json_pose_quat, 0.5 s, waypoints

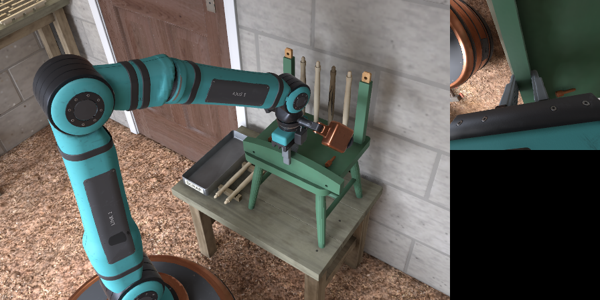R 487 -333 318, 0 0 -100, 93 -36 0, 24. Camera -439 -550 1242, 67 30 -68, 32 -94 -11
{"arm": {"position": [0.487, -0.333, 0.318], "rotation": [0.001, 0.823, 0.567, 0.001], "gripper": 0.024}}

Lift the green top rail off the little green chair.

{"arm": {"position": [0.488, -0.333, 0.317], "gripper": 0.049}}
